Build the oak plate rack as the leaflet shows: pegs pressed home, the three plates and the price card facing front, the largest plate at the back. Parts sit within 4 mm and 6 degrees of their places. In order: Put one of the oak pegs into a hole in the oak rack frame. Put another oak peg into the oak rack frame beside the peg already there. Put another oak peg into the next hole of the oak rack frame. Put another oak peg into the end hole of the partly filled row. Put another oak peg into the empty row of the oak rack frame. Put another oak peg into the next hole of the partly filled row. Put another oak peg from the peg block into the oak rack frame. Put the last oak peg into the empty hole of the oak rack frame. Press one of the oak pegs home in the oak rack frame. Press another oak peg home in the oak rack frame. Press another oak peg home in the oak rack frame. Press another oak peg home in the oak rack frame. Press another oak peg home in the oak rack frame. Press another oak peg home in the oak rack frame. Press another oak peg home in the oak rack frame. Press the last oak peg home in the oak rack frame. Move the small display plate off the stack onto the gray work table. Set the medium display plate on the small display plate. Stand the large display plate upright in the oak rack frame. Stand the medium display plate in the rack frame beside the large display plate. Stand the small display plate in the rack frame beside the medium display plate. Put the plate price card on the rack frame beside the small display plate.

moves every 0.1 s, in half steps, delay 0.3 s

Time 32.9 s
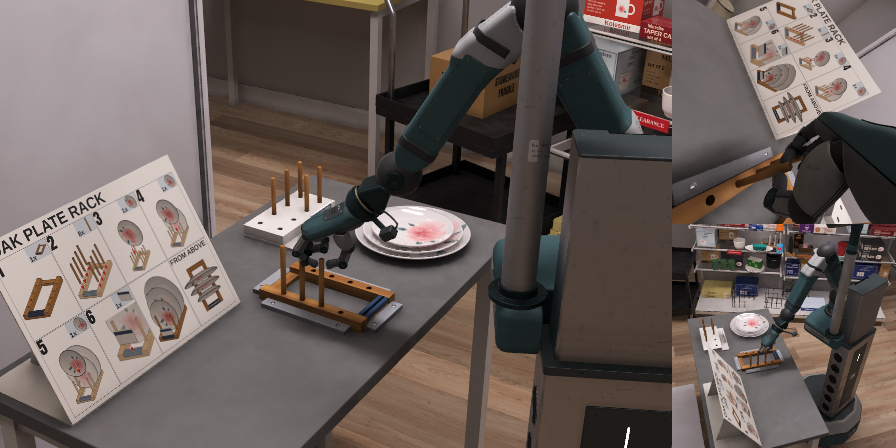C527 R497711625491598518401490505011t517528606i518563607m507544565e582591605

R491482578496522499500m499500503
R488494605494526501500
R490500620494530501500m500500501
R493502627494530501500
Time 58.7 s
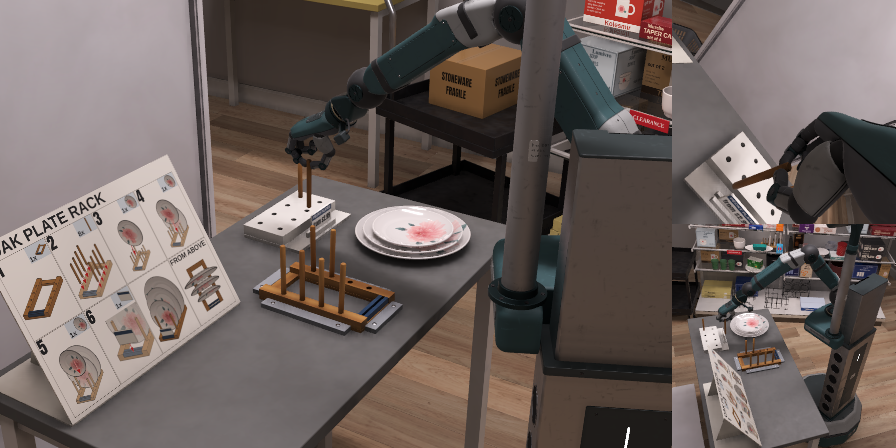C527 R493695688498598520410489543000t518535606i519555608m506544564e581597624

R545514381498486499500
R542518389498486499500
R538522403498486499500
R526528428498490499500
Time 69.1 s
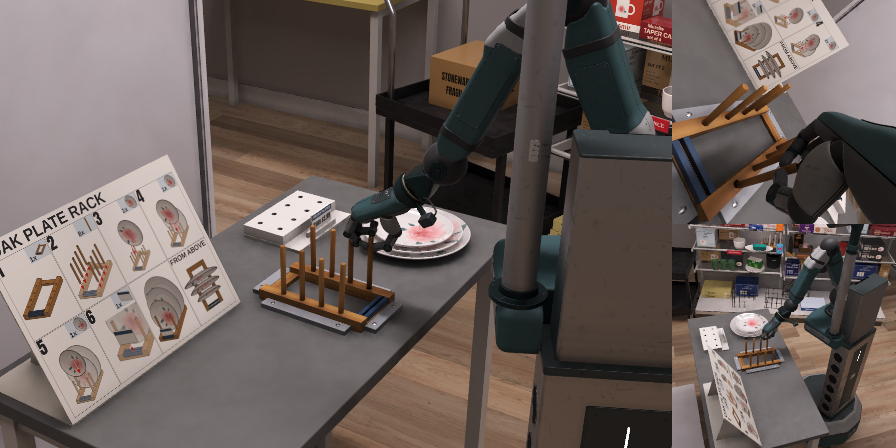C527 R519713641495598519403491524000t518535606i519555608m506545565e592587608

hold
hold
R498500499500500500500
hold
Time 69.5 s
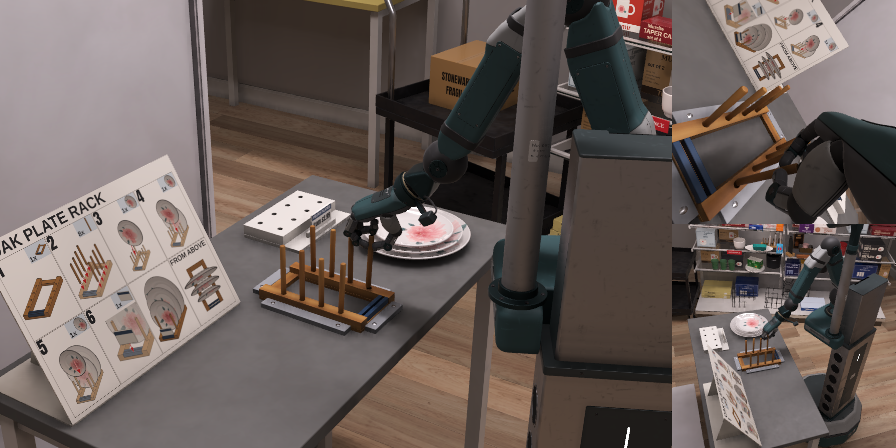C527 R519712640495598519403491524000t518535606i519555608m507545563e593587607

hold
hold
R498502499506492494500
R497504498508484491500
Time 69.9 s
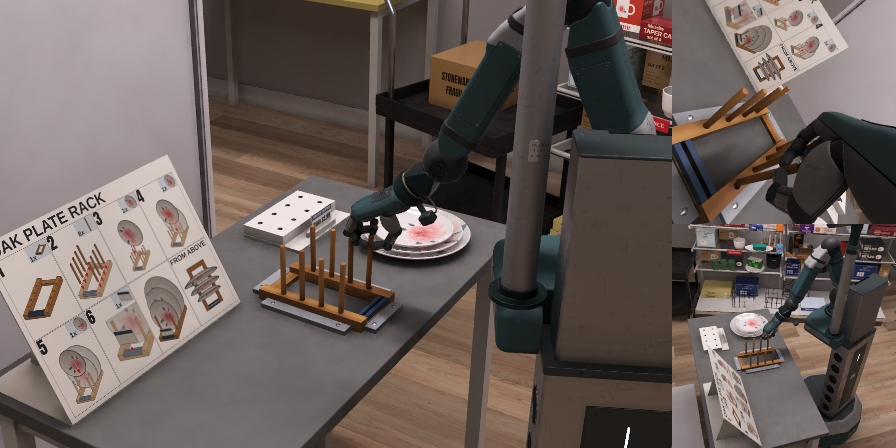C527 R519712640495598519403491524000t518535606i519555608m507544563e593587608

R497504498507488493500
hold
hold
R500504500
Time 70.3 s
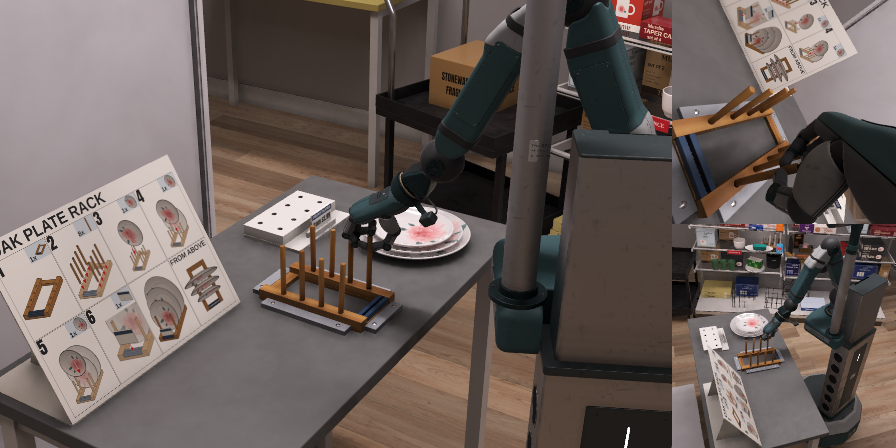C527 R519712640498597523401494516000t518535606i519555608m507544563e592587608

R500506500
R500506500
R501508498
R501510498
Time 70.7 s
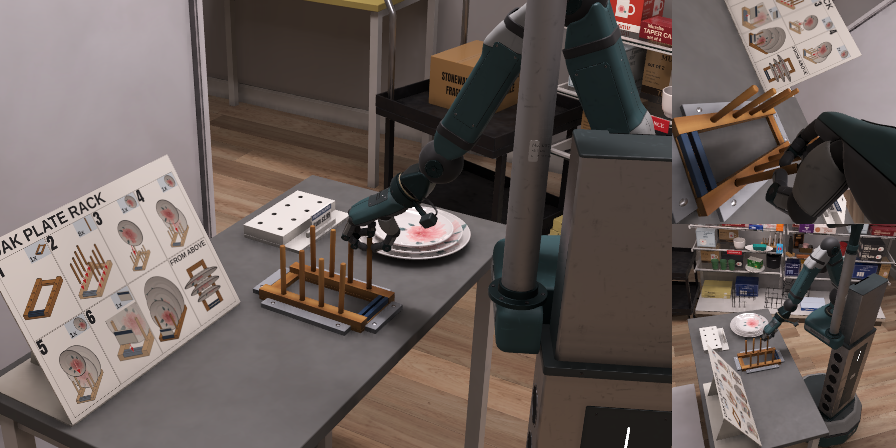C527 R519713640498597523401495516000t518535606i519555608m507545563e591588608

R500512500
hold
hold
hold
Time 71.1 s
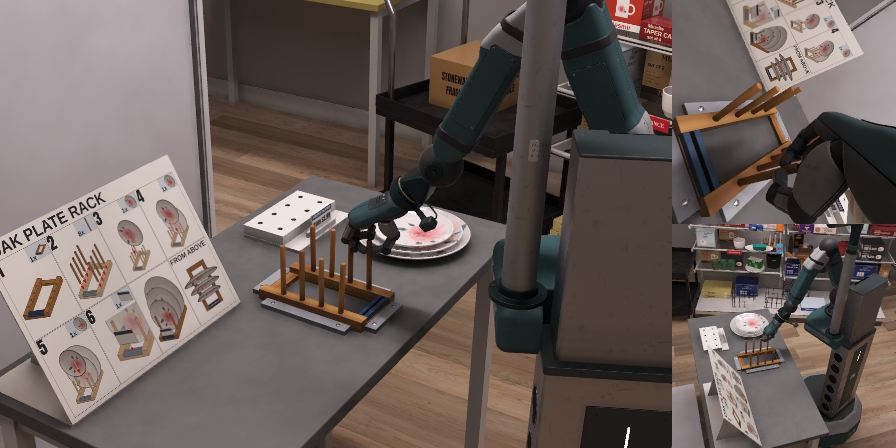C527 R519715640498597523401494516000t518535606i519555608m507545563e590588609

Rt500504499i501496498
R503504499t500501499i500498499
R503502499t500499500i500501500
R503498499t500496500i499503500
R503488499t500494500i499506500
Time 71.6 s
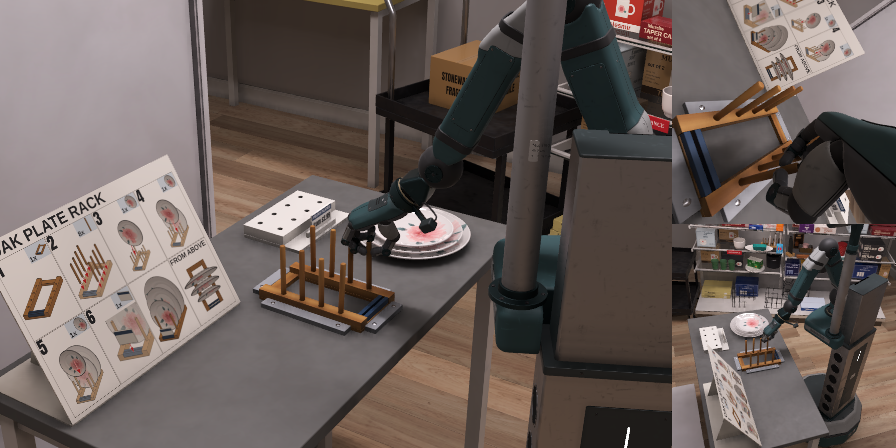C527 R519715640498597523401494516000t518535606i519555608m506545563e589588609

R502474501t500492500i499510500m500499505
R500454500t499496500i499508500m500498507
R500436500t499499500m500499509
R500434500
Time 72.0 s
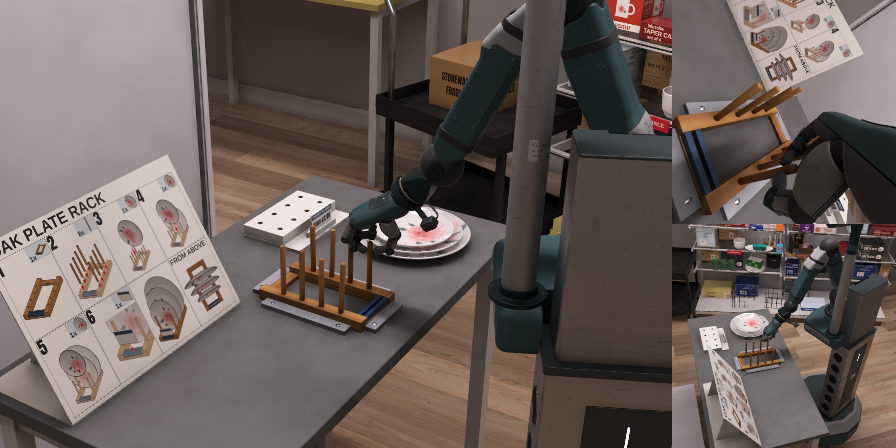C527 R519712640498597523401495516008t518529606i518561608m506544563e592587607

R502446501m500501505
R500470500
R500490500
hold
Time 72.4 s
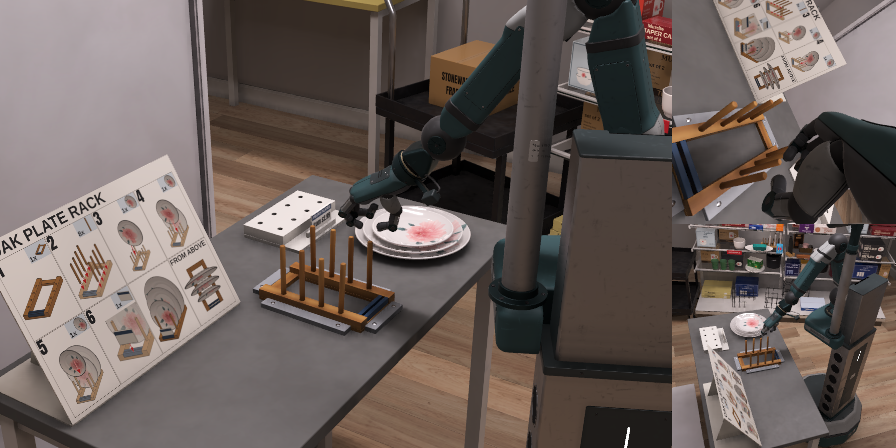C527 R519699640498597523401494516012t517528606i517566608m506543572e603584602

hold
B496500500
B484500500
B469500501
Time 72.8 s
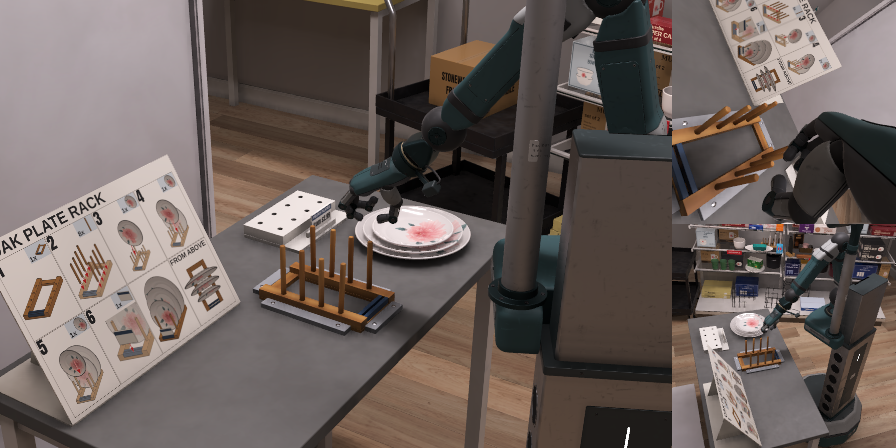C527 R519698640498597523401495516012t517528606i517566608m507544574e604583602

B456500501
B448500501
B448500501
B454500501
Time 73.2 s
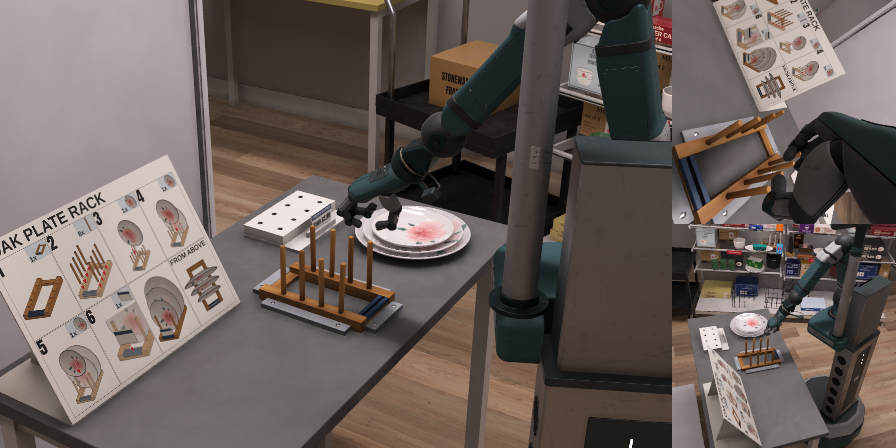C527 R518698628498597523401495516012t517528606i517566608m507544574e603583590

B465500501
B481500500
hold
hold
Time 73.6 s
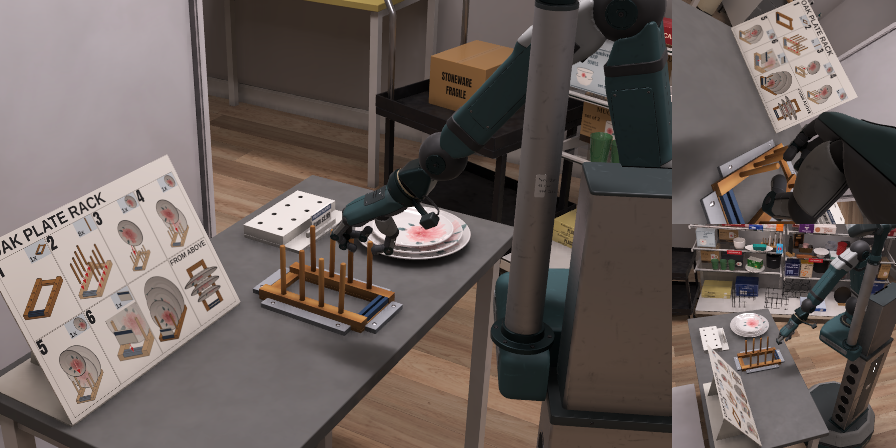C527 R515698607498597523401495515012t517528606i517566608m507544574e601583570

hold
hold
hold
hold
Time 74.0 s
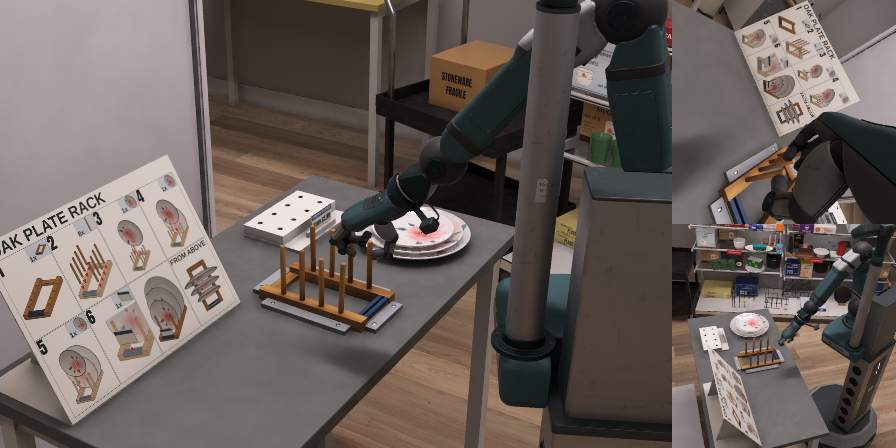C527 R515698607498597523401495515012t517528606i517566608m507544574e601583569

hold
hold
Rt504502501i500502501m500500501
Rt525514503i498516509m499502517
Rt543532496i500545509m497527545
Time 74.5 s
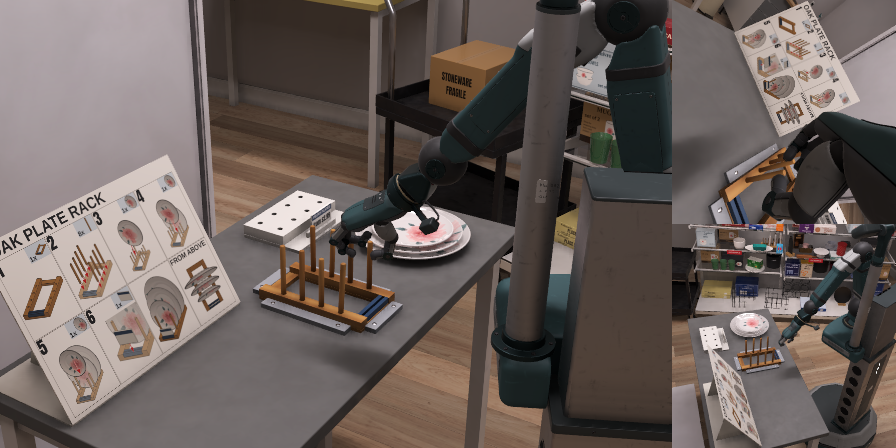C527 R515698606498597523401495515012t517528606i517566608m507544574e601583569

Rt545549483i506567493m497579545
Rt525557470i509556485m499600517
Rt498551467i509535480m501586484
Rt489532477i506513489
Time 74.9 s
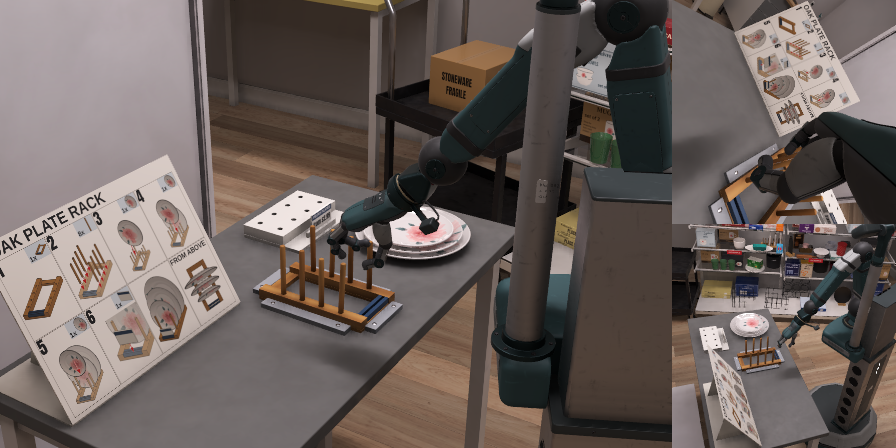C527 R515698606498597523401495515018t558553606i517607618m504567618e601583569

Rt492513489i502501499m500514489
Rt497495504i495478518m499481513
Rt494478514i491444529m499431520
Rt483463515i492419523m501399489
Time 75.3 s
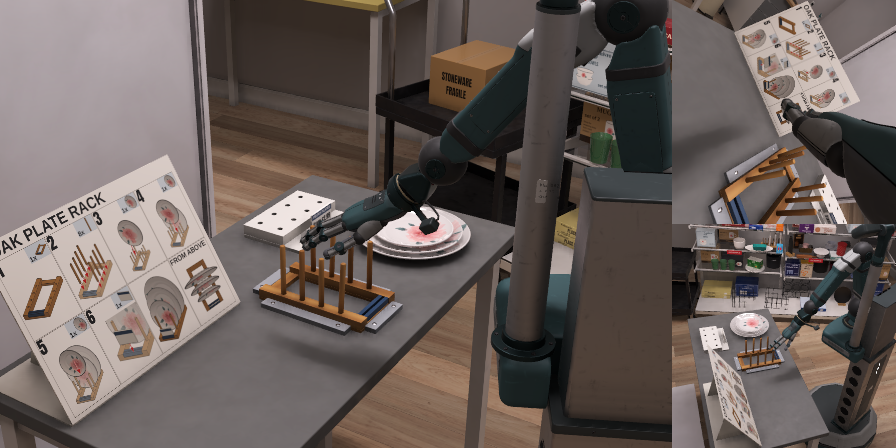C527 R515698606498597523401495515029t560602573i526641599m504652603e601583569

Rt470454504i497430509m503415460
Rt471462495i500458499m502456455
Rt479476493i500485497
Rt491489496i500496499m500497491
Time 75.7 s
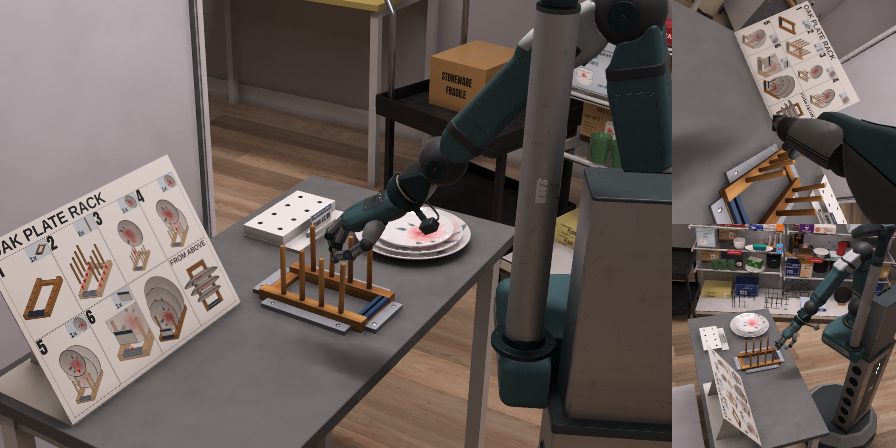C527 R515698606498597523401495515000t544571588i517567629m505554603e601583569

Rt495497497m500500494
R497500505498504503500t497497499i500496499
R492500516495514511500i500496499
R488502526493520514500
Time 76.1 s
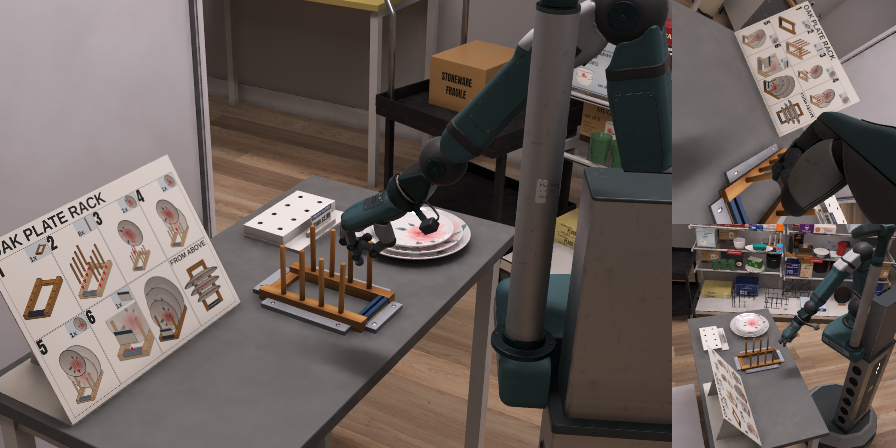C527 R515698606498597523401495515000t524547581i517552626m506543577e601583569

R487502527491522518500
R486502529491522518500
R486502529491522518500
R486504529490522519500
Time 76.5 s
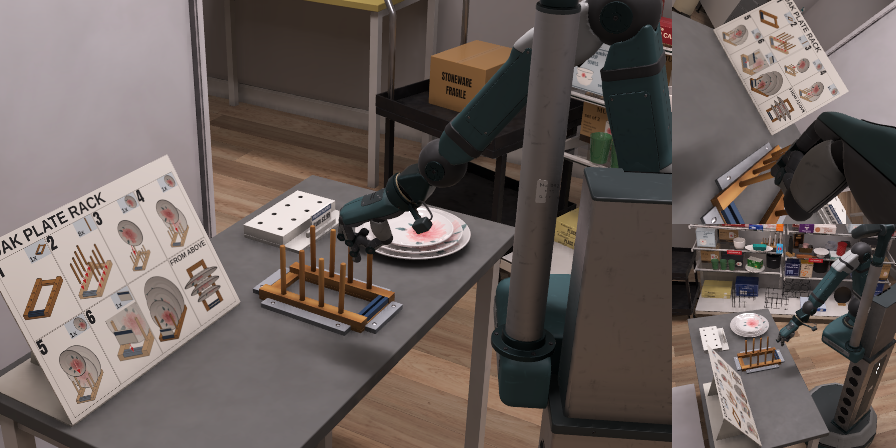C527 R513698611491598518405486529000t521545581i517548625m506544574e598584570

R487504527491520521500
R491508521495514516500
R496518509
R501524503
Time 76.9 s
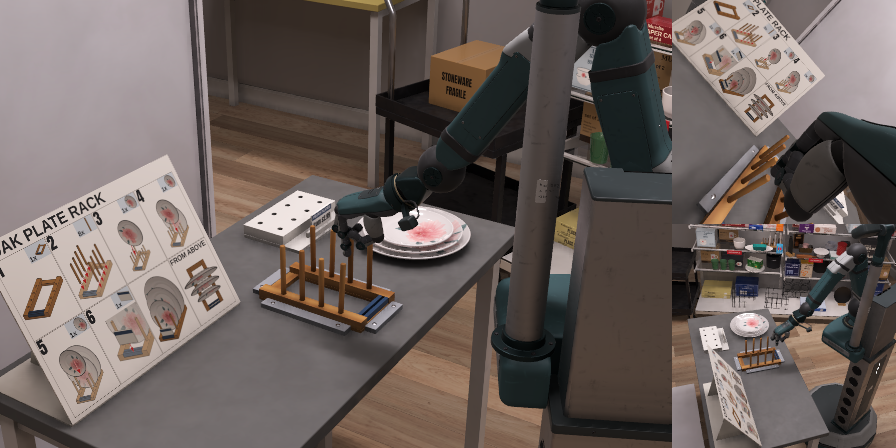C527 R509699617480597513414476545000t521545581i517548625m506544574e594585574

R502522501
R500524500
R498528499
R498528499
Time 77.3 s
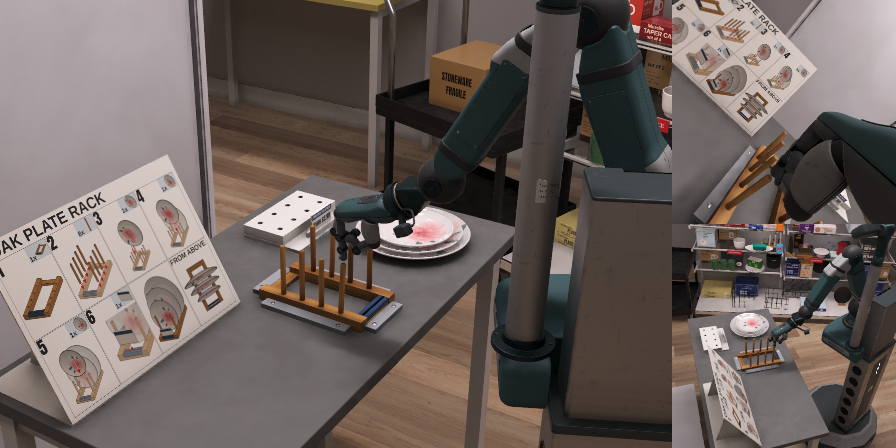C527 R508703618477596513416474547000t521545581i517548625m506544574e590587576

R500524500
R503522499
hold
hold
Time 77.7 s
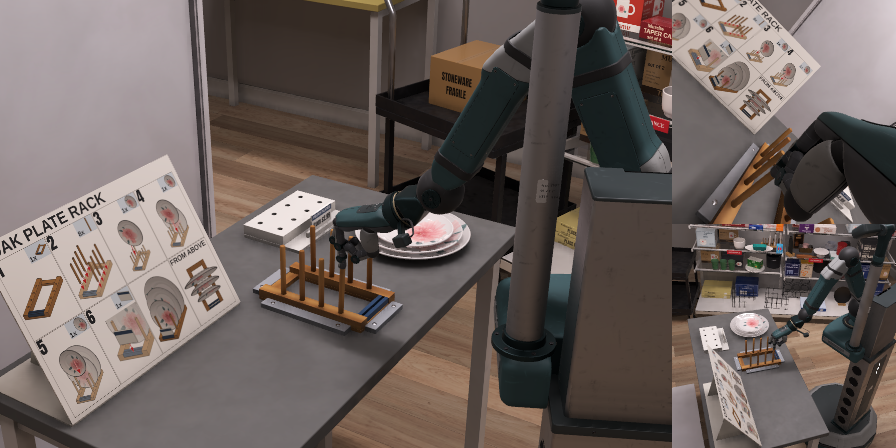C527 R508707618476596513416473547000t521545581i517548624m506544574e586589578

R500518500
R500516500
R503492499
R498468503
R466468523
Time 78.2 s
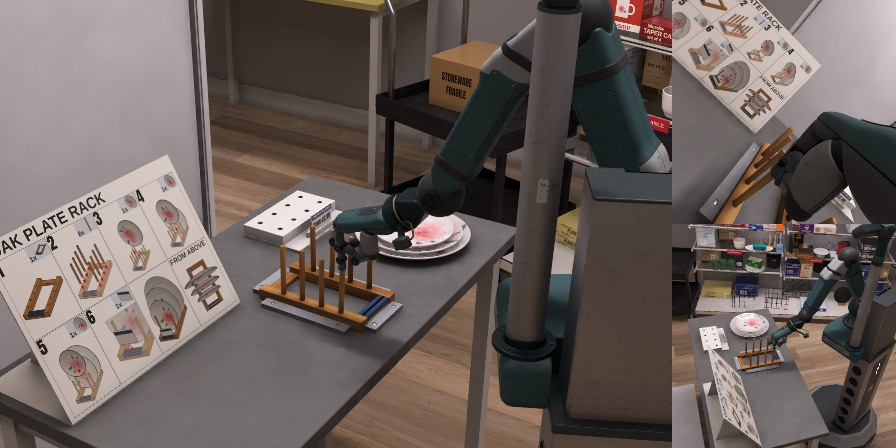C527 R507707618476596513416473547000t521545581i517547624m506544574e585589579

R437486540
R450508532498502499500
R483518511
R504524498502500501500
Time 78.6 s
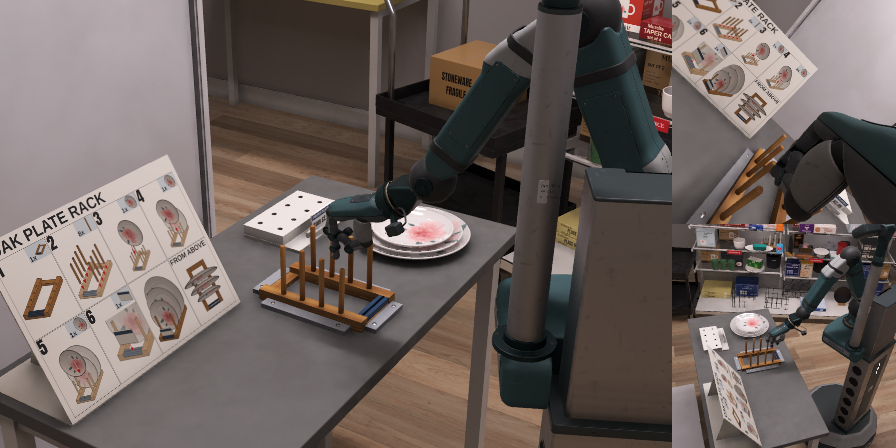C527 R501702622477597513416474547000t521545581i517548625m506544574e585589579

R505532496
R504534498
R504526498
R504494498
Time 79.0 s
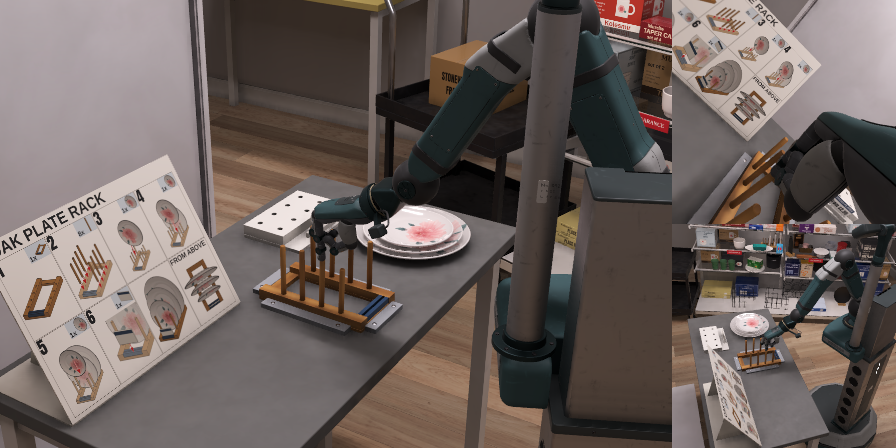C527 R499707623477596513416473548000t521545581i517548624m506544574e581592581

R496466502
R466462523
R440478540
R452502533
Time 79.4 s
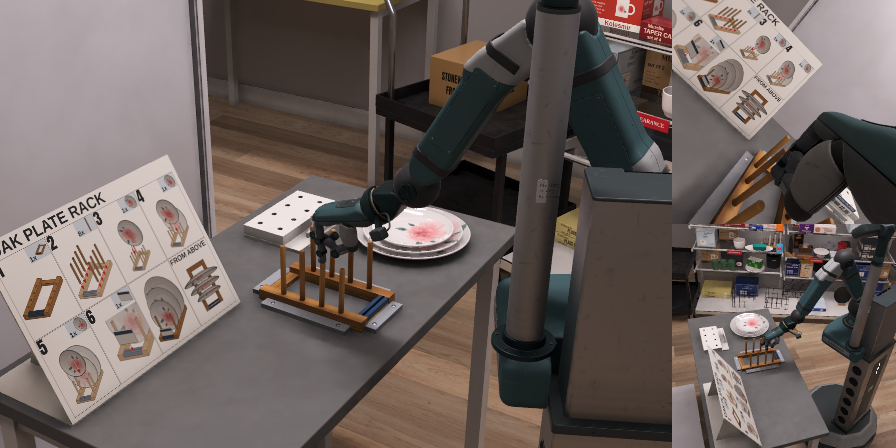C527 R498704624477597513416474548000t521545581i517548625m506544574e583591580

R482518512
R504528498
R506540494
R502540497
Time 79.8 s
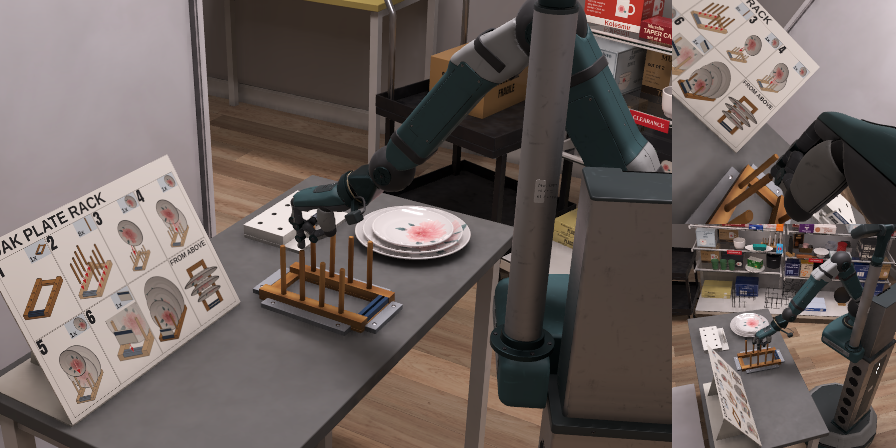C527 R490703629478597513416474548000t521545581i517548625m506544574e578594583

R505528496
R505494496
R499468502
R464464522
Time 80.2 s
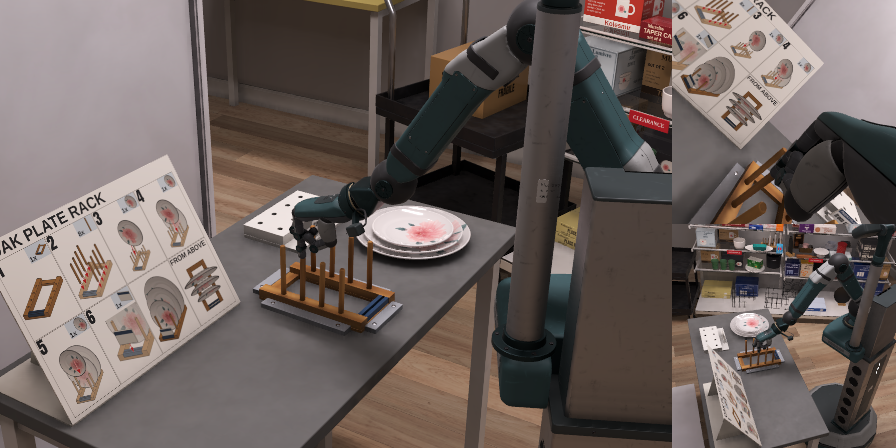C527 R490707629476596513416473548000t521545581i517548625m506544574e576595585

R438480536
R452504529
R483518511
R503528499
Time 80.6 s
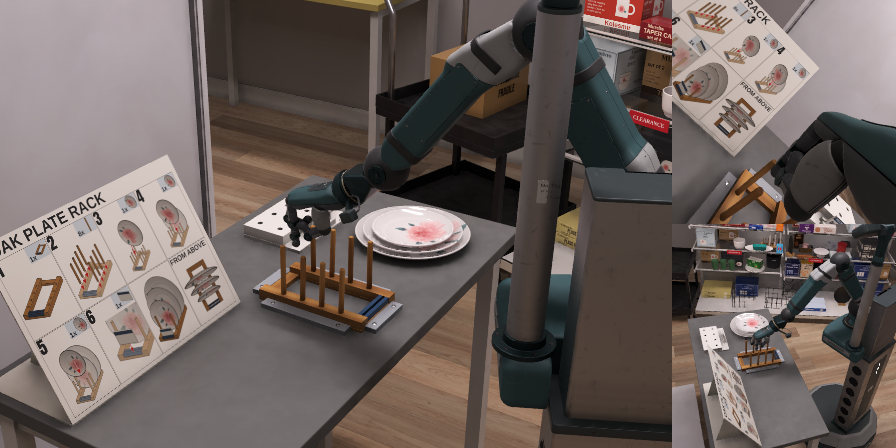C527 R483702633478597513416474548000t521545581i517548625m506544574e575596585

R506538499
R503542499
R506538499
R509532497
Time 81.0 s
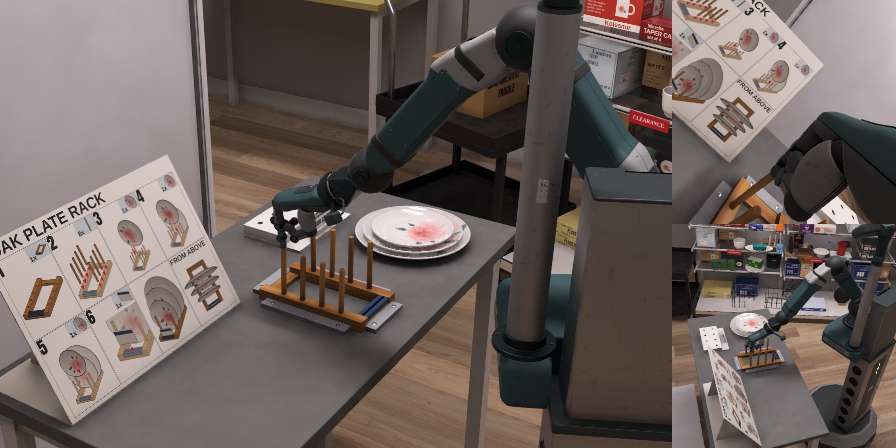C527 R481706634477596513416473548000t521545581i517547624m506544574e571599587

R509526497
R507496497
R507468497
R503466499
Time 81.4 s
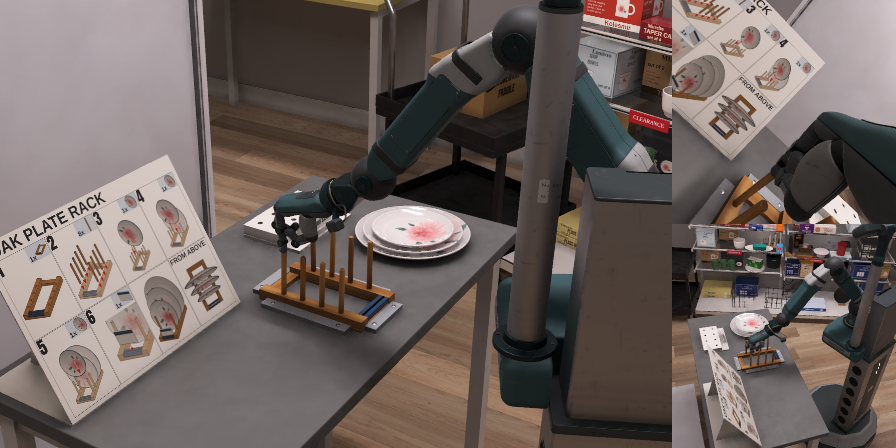C527 R482707634476596514417472548000t521545581i517549625m506544574e571599587

R503482499
hold
R500500500
R506496506500502500500
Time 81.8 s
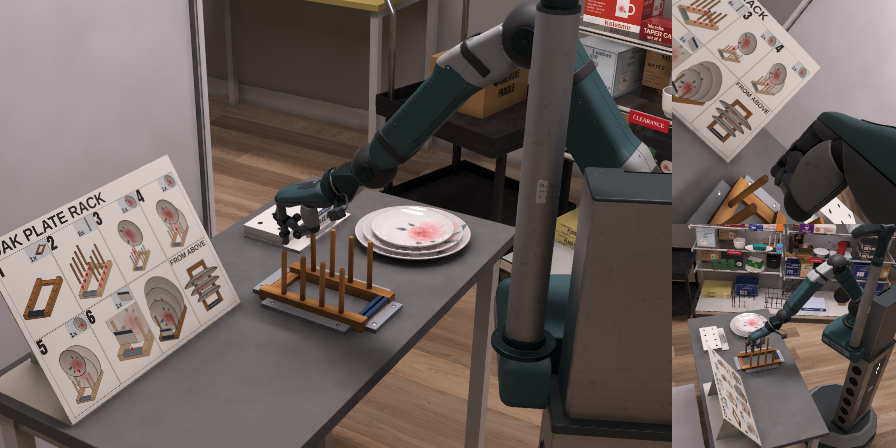C527 R483702633477597513416474548000t521545581i517548625m506544574e574596585

R523490541500510500500
R541486582500518500500
R551498601500522500500
R551516596500520500500
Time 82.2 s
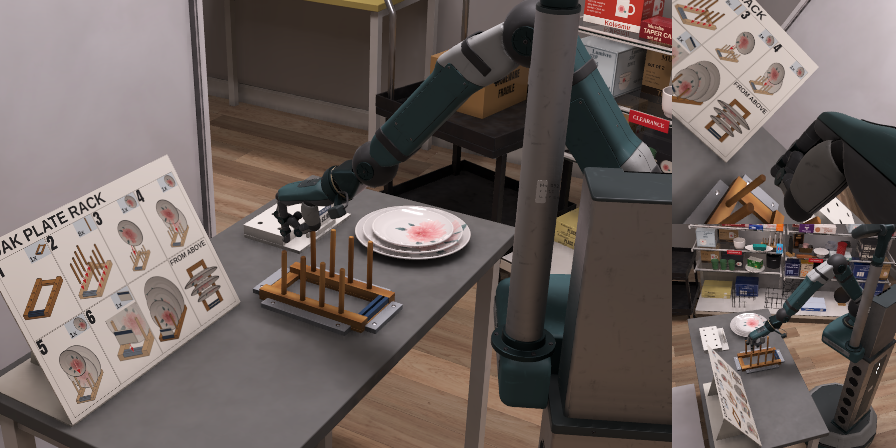C527 R484701637478597514418474550000t521545581i517548625m506544574e575596586

R532524560500512500500
R513524523
R508528503
R507532497
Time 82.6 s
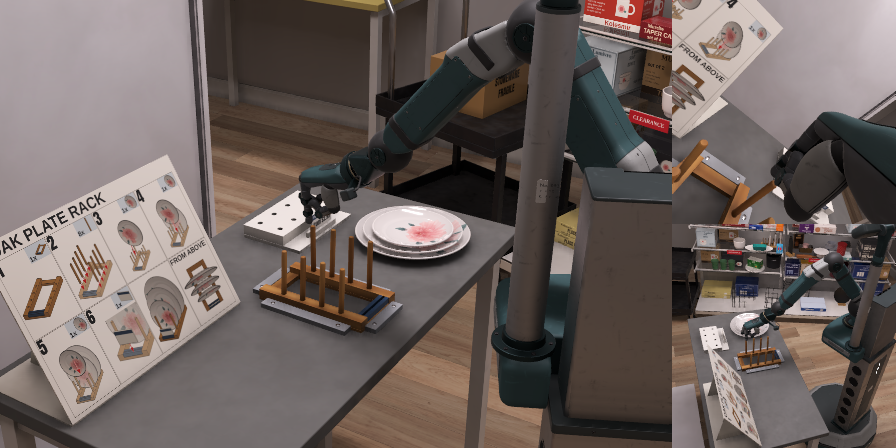C527 R494704655480597516425474561000t521545581i517548625m506544574e577598593

R507534497
R505536496
R508532496
R509526494
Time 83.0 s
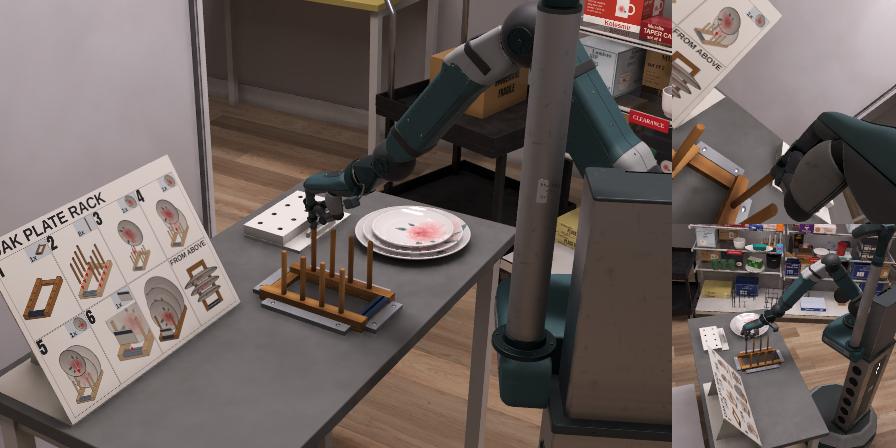C527 R494707655479596517426473561000t521545581i517547624m506544574e575599595

R508496496498500496500
R509468494
R531464482i500497499
R554480469500502500500i500499500
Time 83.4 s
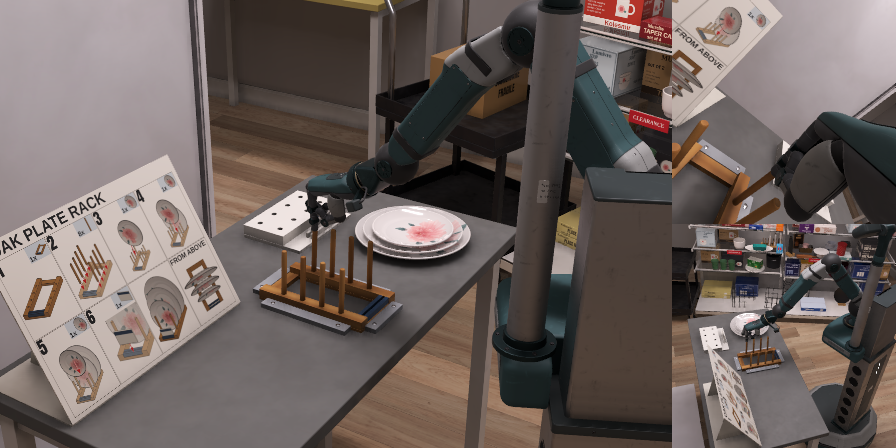C527 R496707655479596517425473561000t521545581i517550625m506544574e576598594

R540502479
R513516494
R501532498
R499538497
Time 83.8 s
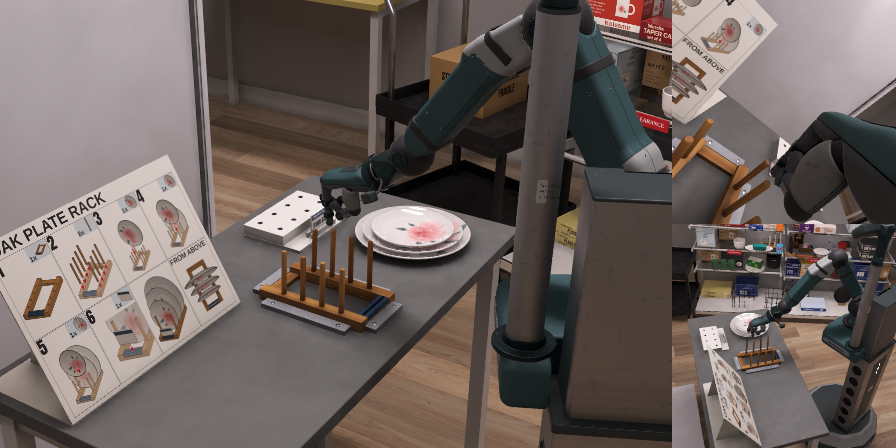C527 R504702650480596517426473562000t521544581i517547624m506544574e583593589

R502534497
R502528497
R501498498i500502501
R509468494
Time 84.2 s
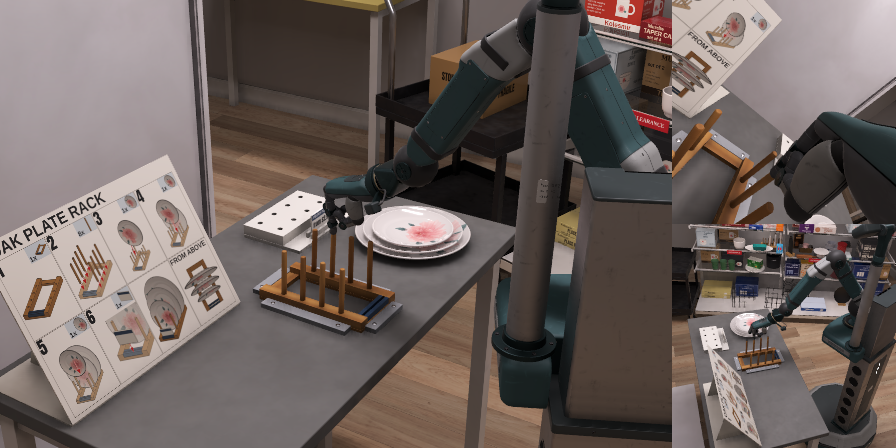C527 R504707650479596517426473562000t521544580i517547624m506544574e580595591

R532466480
R555484467500502500500
R543506475
R514520493i500499500
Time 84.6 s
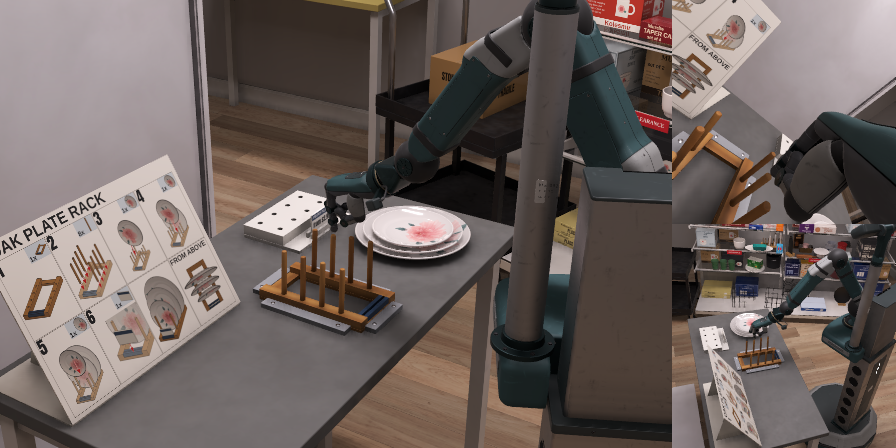C527 R507703648480597517426474562000t521544580i517548625m506544574e585592588

R501530498
R501532498
R504532498
hold
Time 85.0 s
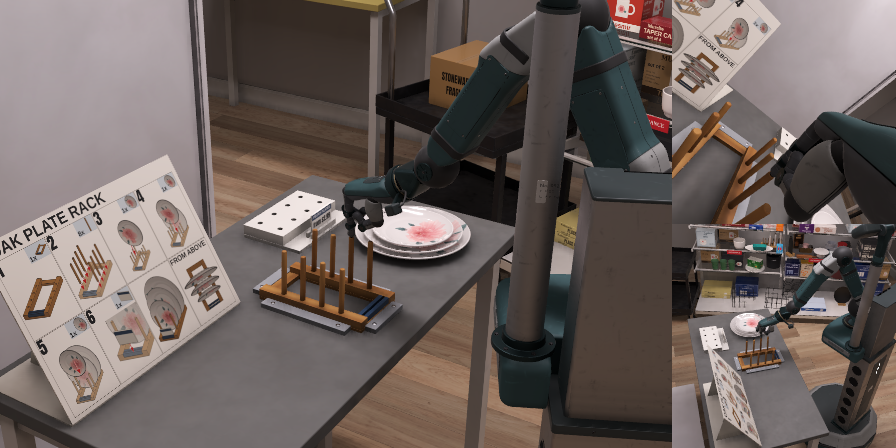C527 R512706645480596517427473563000t521544580i517548624m506544574e586591587

R501494498i499502501
R508466496
R531464482
R555484467500502500500
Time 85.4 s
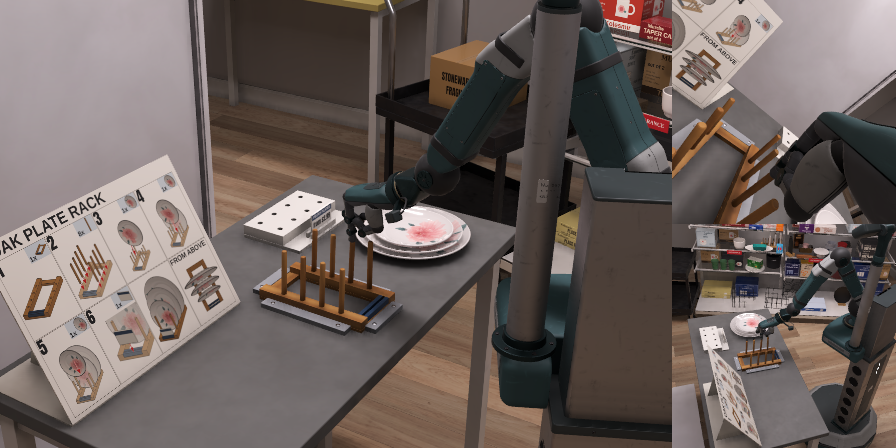C527 R512707644480597517427474563000t521544580i517547624m506544574e585591587

R541504477
R514518493
R501532498
R502536497
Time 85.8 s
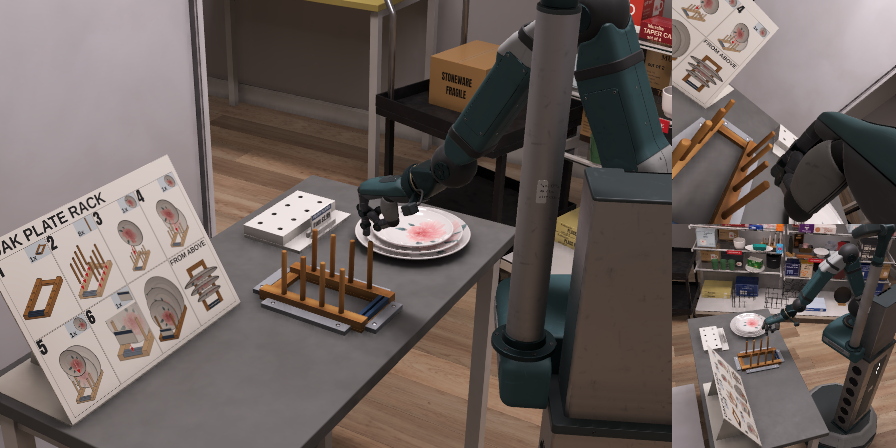C527 R520703639480596517427474563000t521544580i517548625m506544574e593587582

R505532496i500498500
R504528498i500499500
R501494498
R503468499
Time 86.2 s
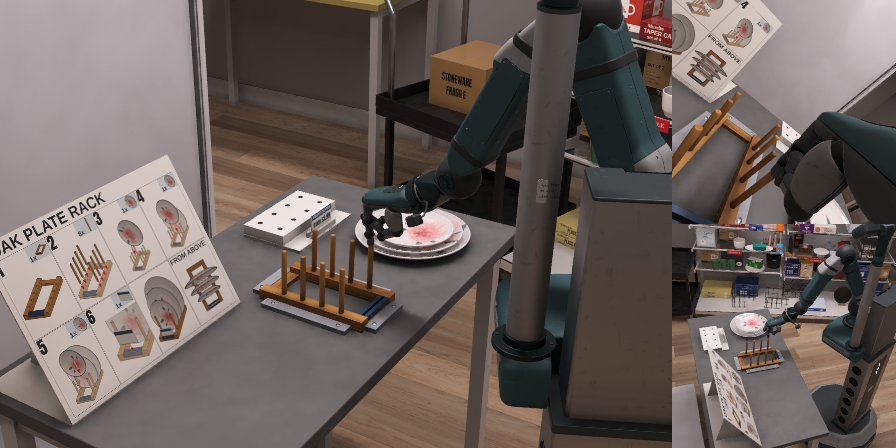C527 R521707639479596518427473563000t521544580i517548625m506544574e589589585

R502466501
R501482498i500501500
hold
hold
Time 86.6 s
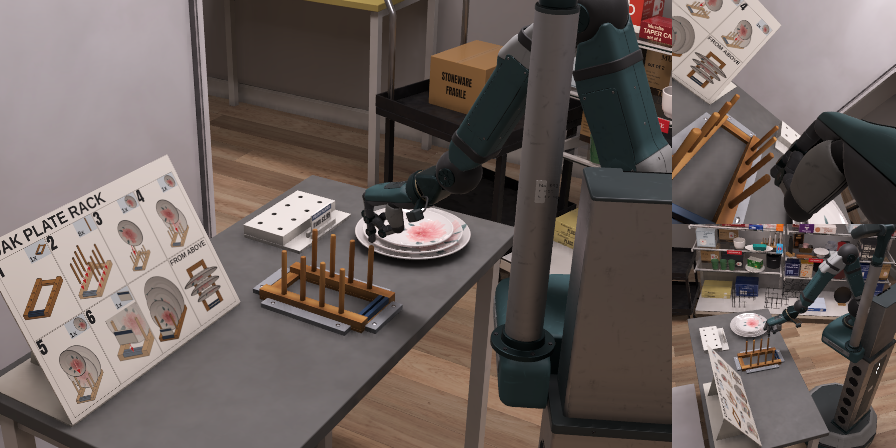C527 R521703639480597517427474563000t521544580i517547624m506544574e593587581

R503488514500502500500i500499500
R505478532502506501500
R510492564503512502500i500499500
R514512595502518504500i500501500
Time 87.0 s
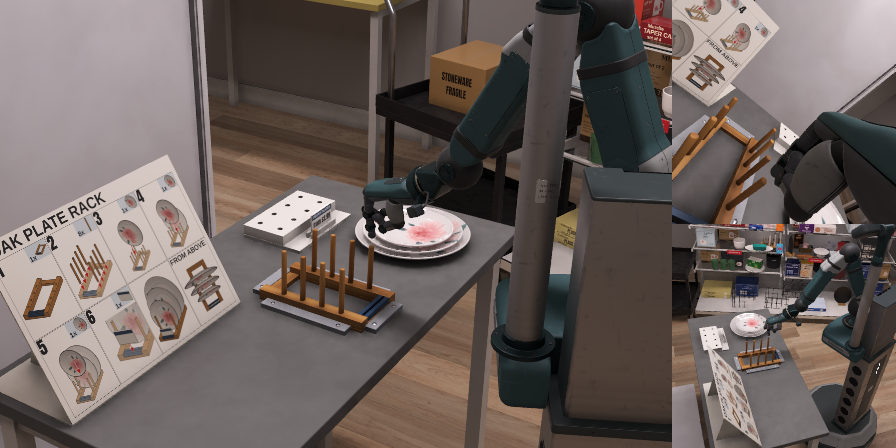C527 R521701640481597517428474564000t521544580i517548624m506544574e594587581

R517522616504520505500i500501500
R518526625505520503500
R522526627505520503500
R524526631507520504500
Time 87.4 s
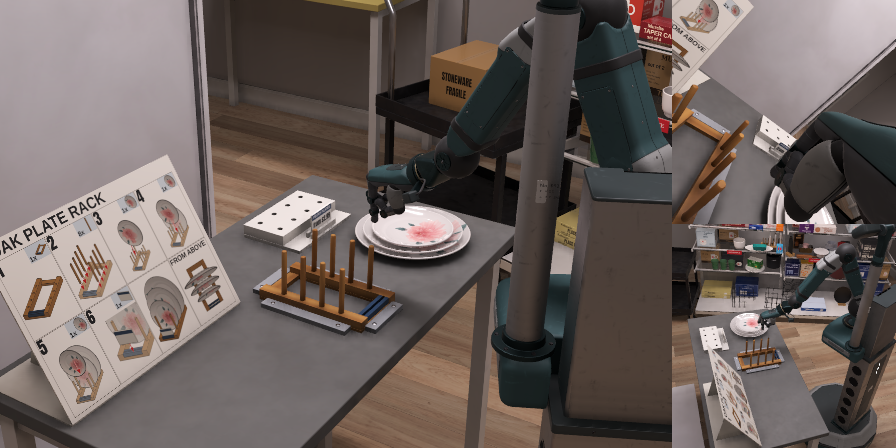C527 R523702658480596521436471571000t521544580i518546624m506544574e591590589

R524524631507518504500i500502501
R522524630508516503500
R522526630508514503500
R522526630507514504500
